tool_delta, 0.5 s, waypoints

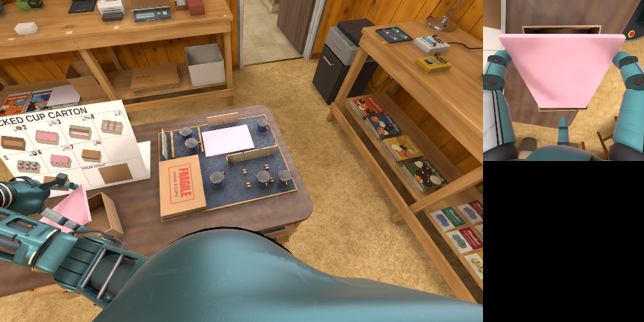R -504 578 200, 7 100 1, 3 0 -100, 148, tips 0 -88 151, 73 42 151, -79 45 149. Base. Camera 730, 0 83 55, 100 0 0

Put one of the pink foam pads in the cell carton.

R496503539504498498496t500503502i495497502m500500500 B500500500
